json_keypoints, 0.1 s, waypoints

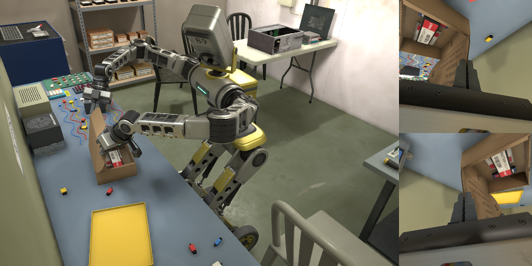R 550 -152 171, 44 47 -76, -85 48 -20, 2. L 562 106 171, 41 -50 -76, 88 42 20, 2. Base. Camera 654 1000 815, -39 -73 -56, -89 46 1
{"right": {"points": [497.5, -208.6, 262.8, 559.6, -157.4, 173.2, 541.0, -146.9, 168.9]}, "left": {"points": [512.7, 166.0, 262.5, 571.6, 110.2, 173.4, 552.4, 101.0, 169.1]}, "base": [0.0, 0.0, 0.000]}

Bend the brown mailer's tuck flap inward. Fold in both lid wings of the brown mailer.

{"right": {"points": [470.4, -184.3, 251.4, 546.1, -149.6, 164.5, 533.3, -134.5, 161.6]}, "left": {"points": [485.6, 141.5, 253.7, 559.0, 102.3, 166.7, 544.9, 87.8, 163.8]}, "base": [0.0, 0.1, 0.000]}
